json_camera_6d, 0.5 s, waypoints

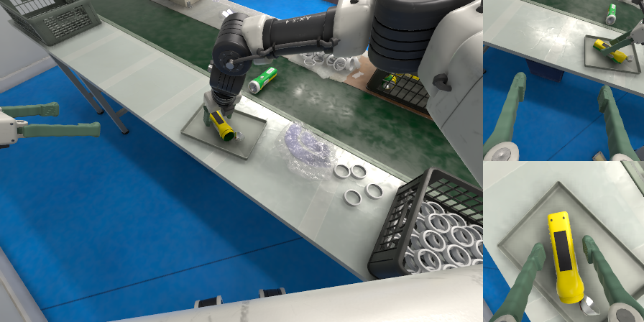R -82 -153 710, -21 18 96, 88 -40 27, 66. L -391 -97 473, 34 -23 91, 89 39 -23, 124. Camera 575, 0 -51 -86
{"right": {"position": [-0.082, -0.153, 0.710], "rotation": [-0.430, -0.900, 0.078, 0.878, -0.396, 0.267], "gripper": 0.066}, "left": {"position": [-0.391, -0.097, 0.473], "rotation": [0.304, -0.892, -0.334, 0.891, 0.390, -0.232], "gripper": 0.124}}

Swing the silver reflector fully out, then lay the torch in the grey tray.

{"right": {"position": [-0.067, -0.176, 0.622], "rotation": [-0.395, -0.916, -0.071, 0.877, -0.399, 0.268], "gripper": 0.106}, "left": {"position": [-0.391, -0.097, 0.473], "rotation": [0.304, -0.892, -0.334, 0.891, 0.390, -0.232], "gripper": 0.124}}
